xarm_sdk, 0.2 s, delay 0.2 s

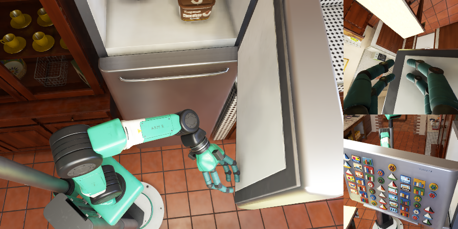R 327 -358 1364, -11 -85 -52, 97 2 -24, 26, tips 18 -21 146, 18 21 147, -18 21 147, -18 -21 146. Camera 125 -284 2117, 33 27 -90, 63 -78 0
arm.set_servo_cartesian([326.9, -357.8, 1364.2, -155.4, 55.3, 111.8])
arm.set_gripper_position(177)
arm.move_thumb(18.4, -21.0, 146.3)
arm.move_index(18.4, 21.3, 146.7)
arm.move_middle(-18.4, 20.6, 146.5)
arm.move_ring(-18.4, -21.3, 146.5)

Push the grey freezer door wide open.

arm.set_servo_cartesian([379.7, -449.6, 1364.8, -158.9, 55.8, 110.6])
arm.set_gripper_position(179)
arm.move_thumb(18.4, -20.8, 145.9)
arm.move_index(18.4, 21.2, 146.7)
arm.move_middle(-18.4, 21.2, 146.7)
arm.move_ring(-18.4, -21.1, 146.1)
